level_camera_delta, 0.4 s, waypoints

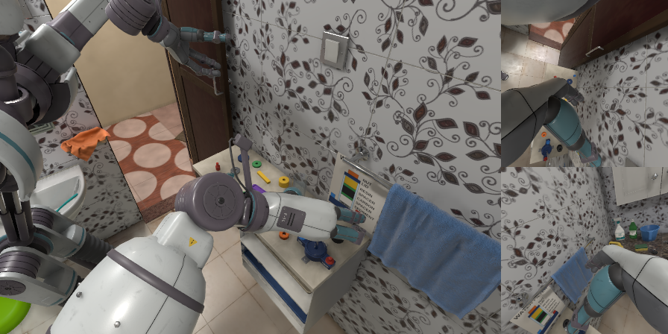R 126 427 362, 42 64 65, 84 0 -54, 119, tips 21 -14 152, 30 130 154, 6 130 154. L -99 278 815, 95 29 13, 31 -78 -54, 119, tips 21 14 152, 30 -130 154, 6 -130 154. Base. Camera 1616, -2 66 75, 100 3 0

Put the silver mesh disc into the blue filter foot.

R500500500500500500500t500500500i500500500m500500500 L515527499460476481500 B500500500
